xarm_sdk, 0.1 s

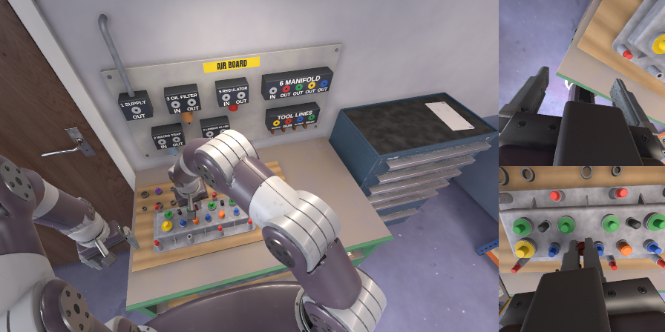R 480 68 133, 14 1 -99, 17 -99 2, 11. L 347 299 167, -1 0 -100, 36 -93 0, 94. Base. Camera 18 -16 854, 63 -15 -76, -23 -97 0
right.set_servo_cartesian([479.6, 67.8, 132.8, 179.1, -8.1, 9.7])
right.set_gripper_position(95)
left.set_servo_cartesian([347.2, 298.8, 167.1, -179.9, 0.3, 20.8])
left.set_gripper_position(846)
base.move(0.0, 0.0, 0.0)

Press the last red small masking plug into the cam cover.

right.set_servo_cartesian([431.5, 96.5, 125.0, 179.5, -7.7, 10.6])
right.set_gripper_position(0)
left.set_servo_cartesian([347.2, 298.5, 167.2, -179.9, 0.2, 20.8])
base.move(-0.1, 0.2, 0.0)
